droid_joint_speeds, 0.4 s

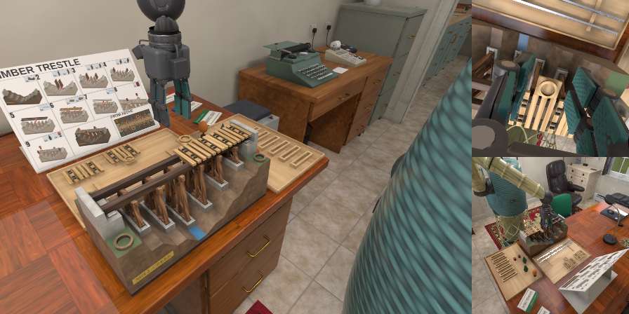R joints 135 4 48 103 -44 -55 56, 646 110 243, 0 1 -100, 17 -98 -1, 46. Torso joints 588. Base. Camera 111 330 525, 64 -50 -58, -59 -81 4

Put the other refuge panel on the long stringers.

[-0.33, -0.16, -0.05, -0.44, -0.07, -0.04, -0.13, 0.59, 0.000, 0.000, 0.000, 0.000]
